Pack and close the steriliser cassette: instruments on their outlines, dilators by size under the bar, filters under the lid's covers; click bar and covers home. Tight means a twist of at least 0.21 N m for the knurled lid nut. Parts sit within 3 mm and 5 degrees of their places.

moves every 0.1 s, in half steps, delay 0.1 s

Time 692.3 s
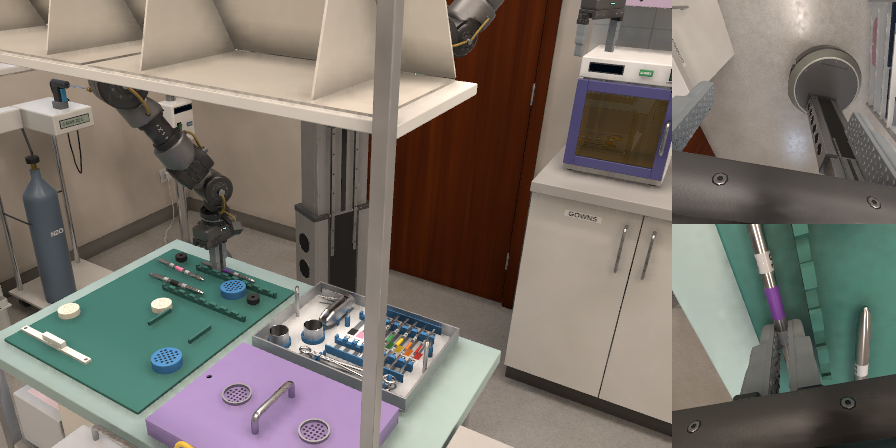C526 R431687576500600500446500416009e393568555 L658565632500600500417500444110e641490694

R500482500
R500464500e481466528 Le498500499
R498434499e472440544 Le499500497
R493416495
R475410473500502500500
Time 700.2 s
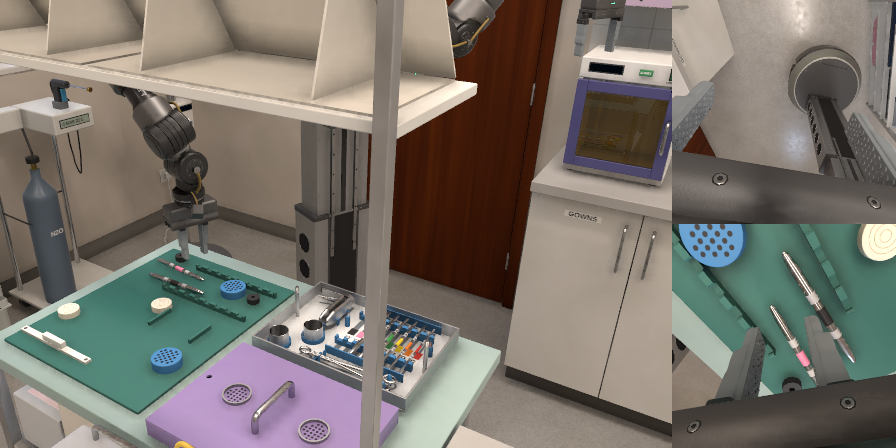C526 R420668561500600500423500436035e380558586 L657565632500600500417500444110e641490694

R445500562500470500500
R463502543500478500500
R481500521
hold
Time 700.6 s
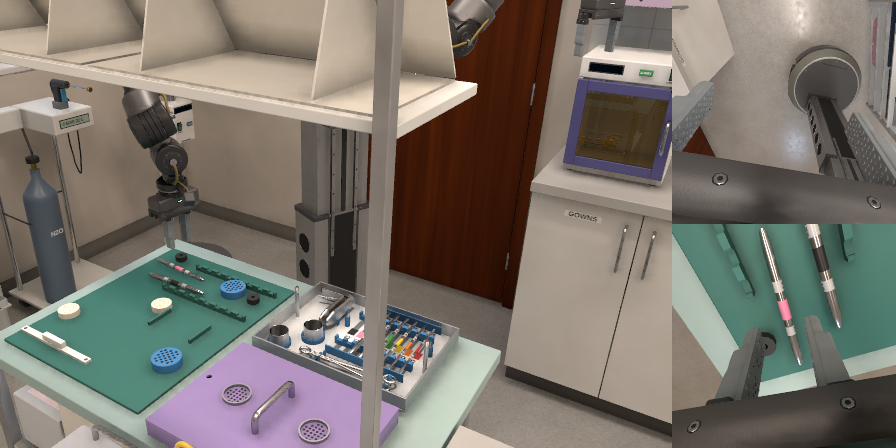C526 R408668573500600500438500421035e378554605 L658565632500600500417500444110e641490694

hold
hold
hold
R500512500500500500488
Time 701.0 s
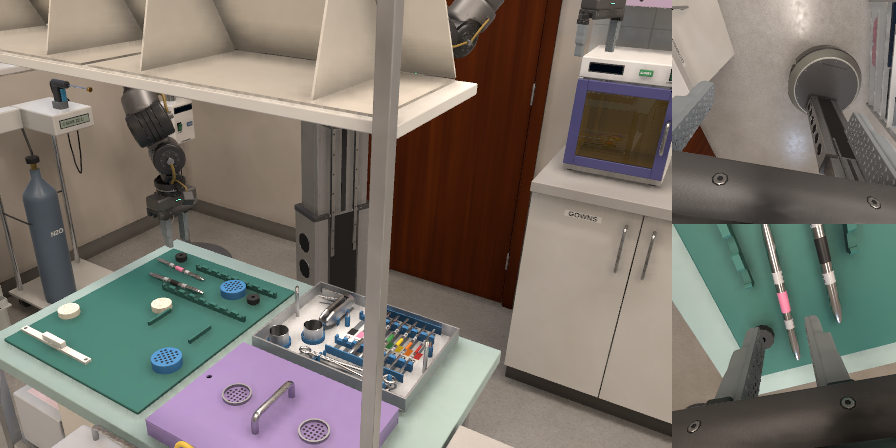C526 R407668574500600500440500420035e378554606 L658565632500600500417500444110e641490694

R500526500
R501546498
R501558498
R501564498500498500500e500552486
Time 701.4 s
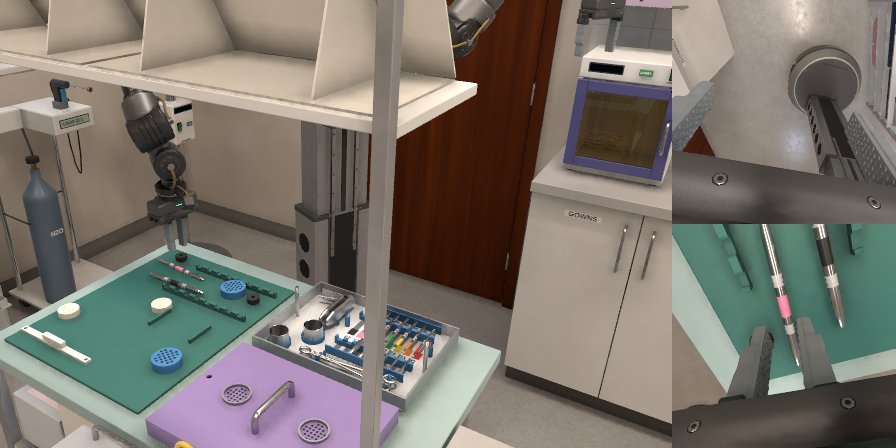C526 R408672574500600500440500420023e377557605 L658565632500600500417500444110e641490694

R498560499e499550494
R499548502e502548504
R499536502e501542516
R502522501e501532520
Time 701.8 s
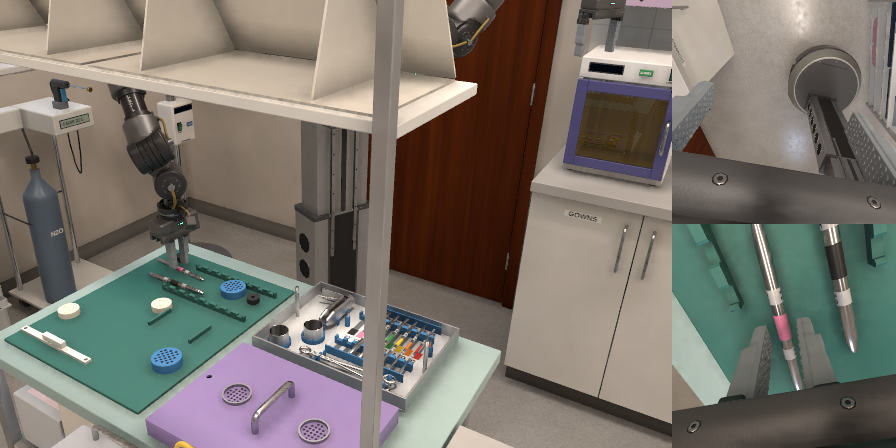C526 R407684574500600500441500420023e378567603 L657565632500600500417500444110e641490694

Re503522514
R502504501
hold
hold
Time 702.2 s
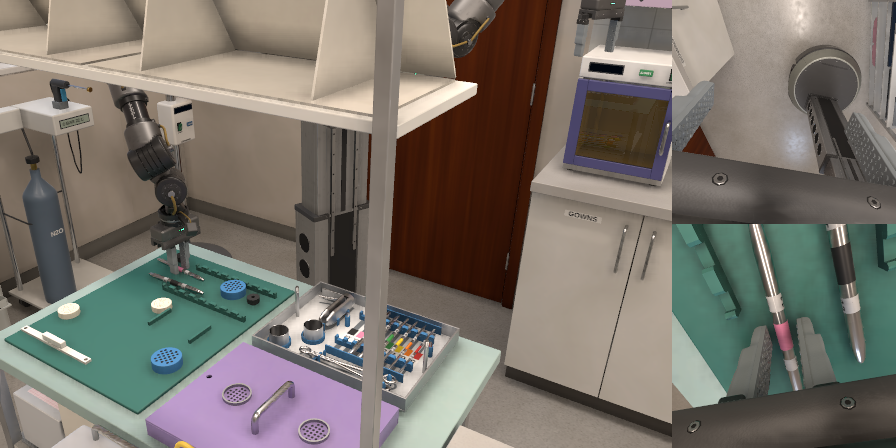C526 R408687574500600500441500420023e378572605 L658565632500600500417500444110e641490694

R500500500500500500477
hold
hold
hold
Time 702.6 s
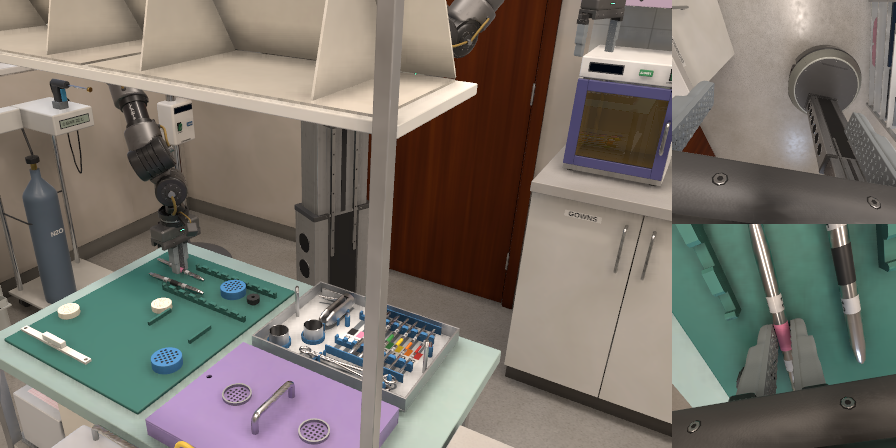C526 R408687574500600500441500420010e378572605 L658565632500600500417500444110e641490694

hold
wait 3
R500482500
R500462500
R500434500
